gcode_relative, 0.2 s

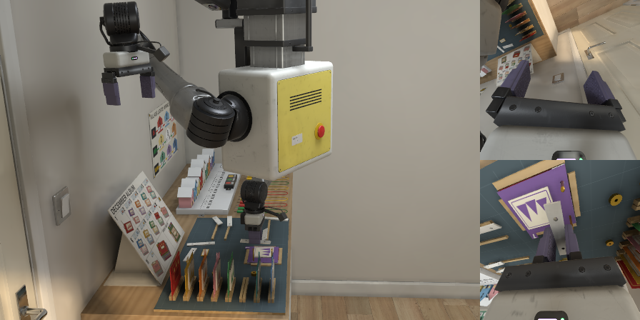R 213 -154 91, 0 0 -100, -45 89 0, 19. L 140 391 671, -3 -1 -100, -1 100 -1, 94. Base. Camera -829 1178 855, 61 -74 -27, -78 -63 -3

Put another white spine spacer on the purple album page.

T1 G91 G1 X-21.7 Y2.9 Z-4.2 A0.1 B-0.2 C4.4 S0.0
